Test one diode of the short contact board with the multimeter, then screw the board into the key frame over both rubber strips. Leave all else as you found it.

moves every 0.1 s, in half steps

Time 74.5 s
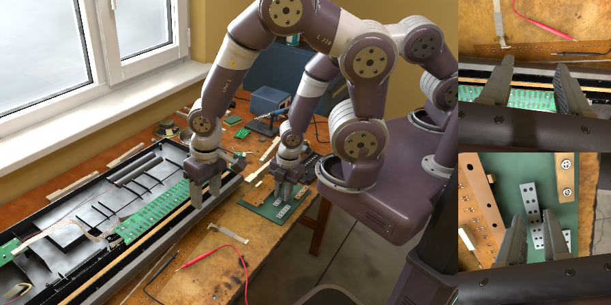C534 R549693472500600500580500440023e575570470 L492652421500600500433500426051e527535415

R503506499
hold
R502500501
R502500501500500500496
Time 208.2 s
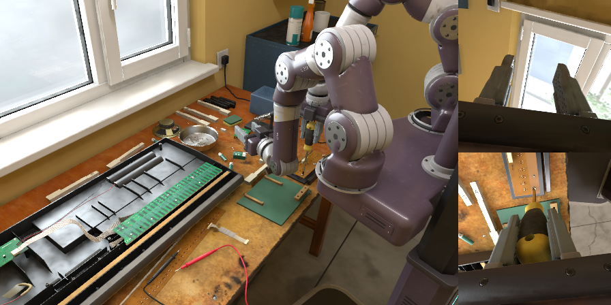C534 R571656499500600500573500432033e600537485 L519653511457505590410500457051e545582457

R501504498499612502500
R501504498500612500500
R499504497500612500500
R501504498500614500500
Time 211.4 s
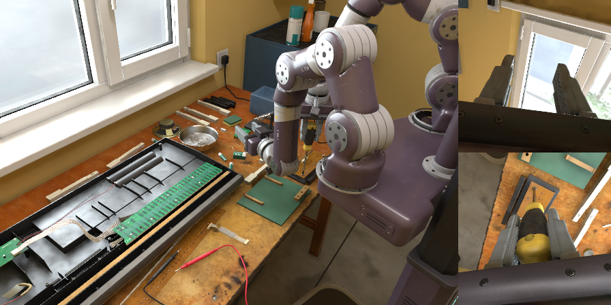C534 R570656499500600500400500509033e600537485 L519653510457505590410500457051e545582457

R503522499499530502500
R503522499500532500500
R503522499500532500500
R503522499500530500500
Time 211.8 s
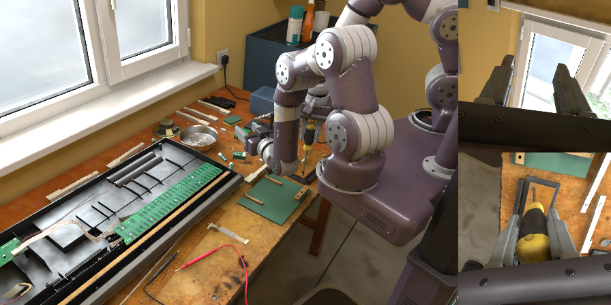C534 R570656499500600501405500530033e600537485 L519653510457505590410500457051e545582457

R503522499499528502500
R503522499499518502500
hold
hold
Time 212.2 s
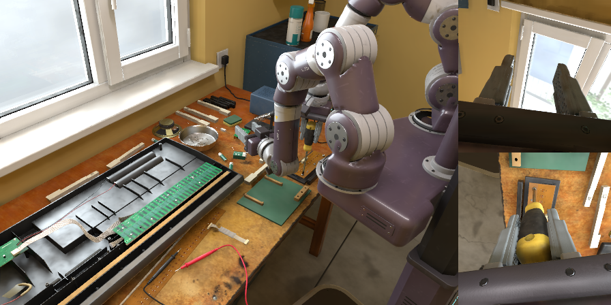C534 R570656499500600501408500540033e600537485 L519653511457505590410500457051e545582457

R502514501500516500500
R502510501500530500500
R502512501499536502500
R504516500499534502500
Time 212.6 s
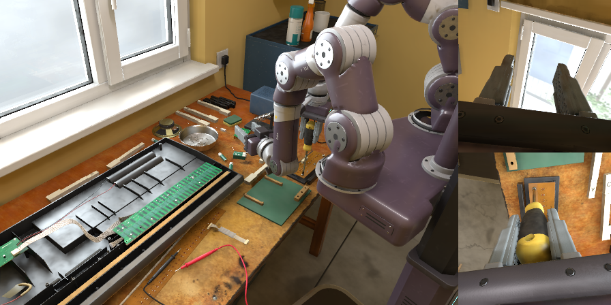C534 R570656499500600500418500557033e600537485 L519653511457505590410500457051e545582457

R503518499500536500500
R503522499500536500500
R503522499500536500500
R504522500499534502500
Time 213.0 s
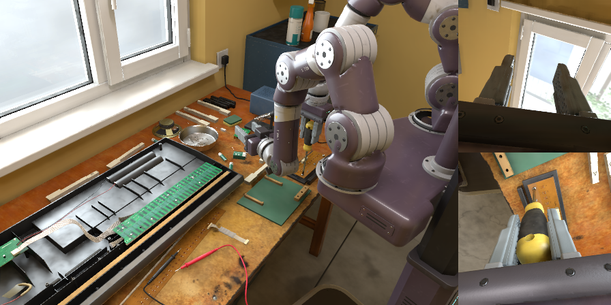C534 R570656499500600500435500576033e600537485 L519653510457505590410500457051e545582457

R504522500499522502500
hold
R503522499
hold
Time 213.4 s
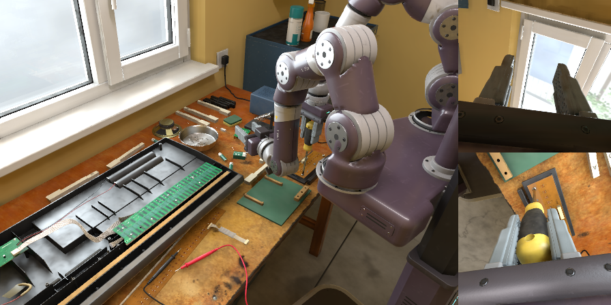C534 R570656499500600500440499580033e600537485 L519653511457505590410500457051e545582457

R503520499500498500500
R503504499500488500500
R503490499498472499500
R503488499498442499500
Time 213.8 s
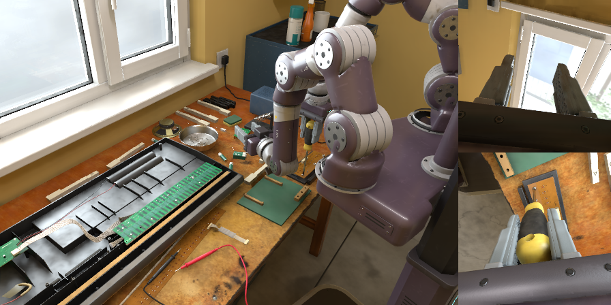C534 R570655499500600500429500570033e600536485 L519653511457505590410500457051e545582457

R501490498500414500500
R503496497502398501500
R502498496500394500500
R501498498500394500500
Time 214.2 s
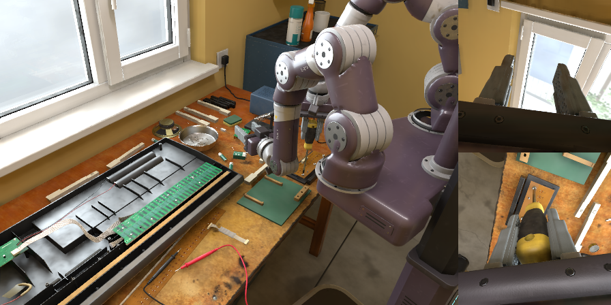C534 R570654499500600500400500505033e601536485 L519653511457505590410500457051e545582457

R501498498500396500500
R503500499500396500500
R503500497500394500500
R503498499500394500500
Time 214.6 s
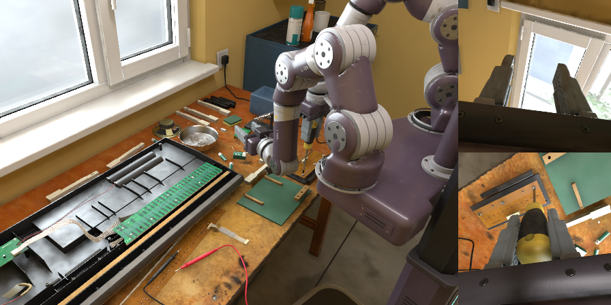C534 R571654499500600500425500434033e601536485 L519653511457505590410500457051e545582457

R503498499500394500500
R503498499500396500500
R503500499500396500500
R503500499500396500500
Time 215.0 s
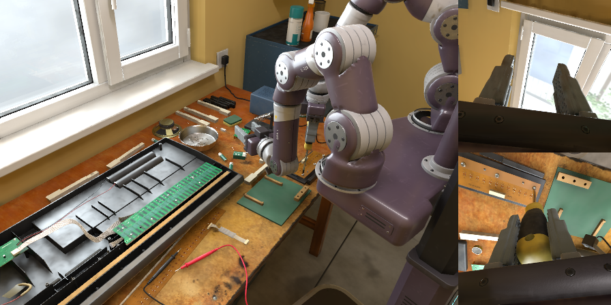C534 R571654499500600500490500400033e601536485 L519653511457505590410500457051e545582457

R503498499500394500500
R503498499500394500500
R503498499500394500500
R502498501499394502500
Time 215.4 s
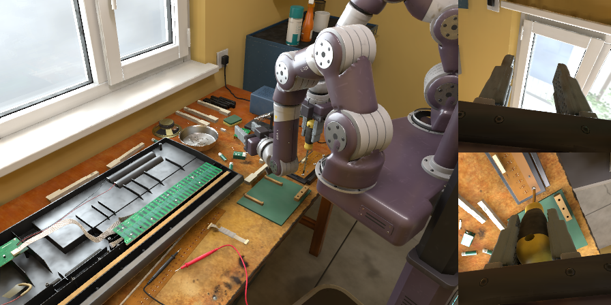C534 R571654499500600500562500422033e601536485 L519653511457505590410500457051e545582457

R500498500501396503500
R500500500502396501500
R503498499500394500500
R502498501500394500500
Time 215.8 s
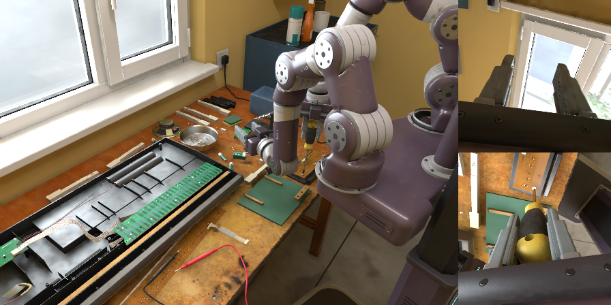C534 R571654499500600500599500486033e601536485 L519653511457505590410500457051e545582457

R502500501500400500500
R501506498500426500500
R501510498499456502500
R501510498499480502500
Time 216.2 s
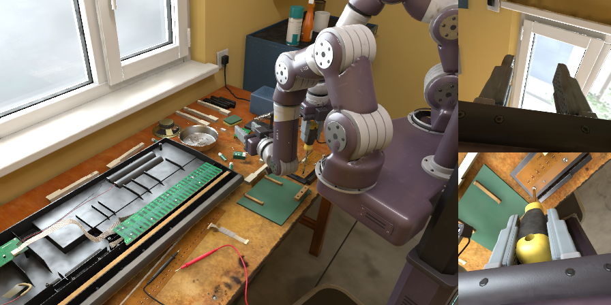C534 R571655499500600500595500532033e600537485 L519653511457505590410500457051e545582457

R501506498
R501508498
hold
hold
R503506499500546500500
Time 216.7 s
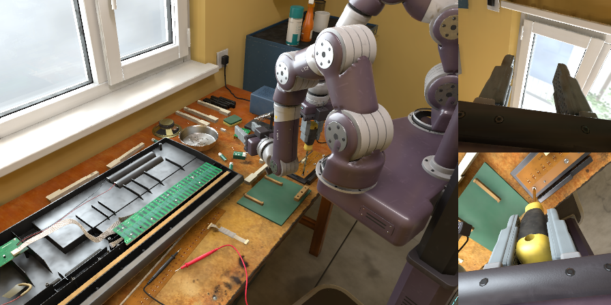C534 R571655499500600500594500534033e600537485 L519653511457505590410500457051e545582457

R503506499500590500500
R503506499500610500500
R503506497500612500500
R502506496502612501500
